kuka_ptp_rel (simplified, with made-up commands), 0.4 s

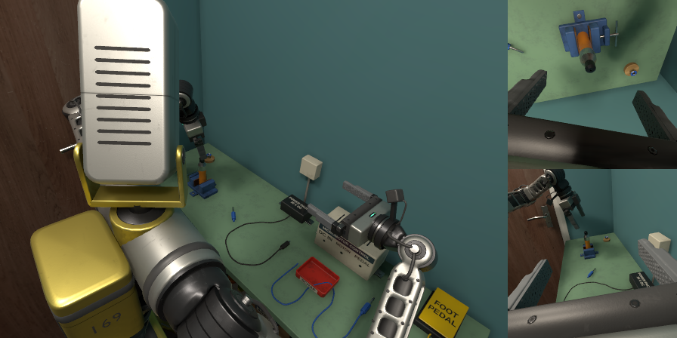R joints 35 33 -10 105 -62 76 -52, 428 -104 299, 0 100 -7, 99 0 10, 110. L joints 72 89 -55 127 -97 96 -158, 360 389 211, 28 15 -95, 21 95 22, 110. Torso joints 397. Base. Camera -71 -407 766, 53 61 -59, 79 -62 6

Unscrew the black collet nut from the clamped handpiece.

R: PTP_REL {A1 0.08, A2 -0.05, A3 -0.08, A4 -0.10, A5 -0.05, A6 0.00, A7 -0.01}
L: PTP_REL {A1 -0.93, A2 -1.70, A3 -0.60, A4 -3.59, A5 1.29, A6 0.53, A7 -1.25}
L: GRIP(79.0)
